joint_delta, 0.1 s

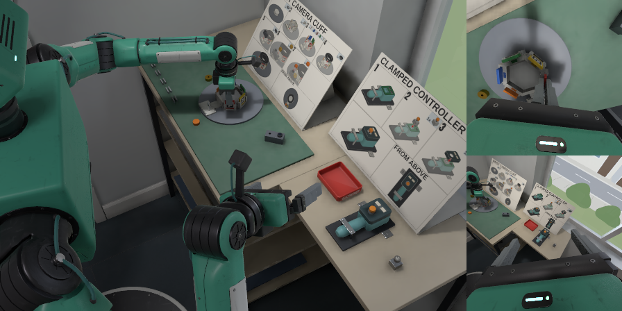R joints 42 40 -12 142 -119 89 -4, 498 -175 1315, 70 54 -47, 72 -56 42, 110. L joints 23 55 -26 91 58 -91 -3, 544 495 918, 1 0 -100, -30 -95 0, 4. Torso joints 778. Base. Camera 310 -667 2023, 13 64 -76, 97 -25 -4

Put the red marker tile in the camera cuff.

L500500500500500500500514 B500500500
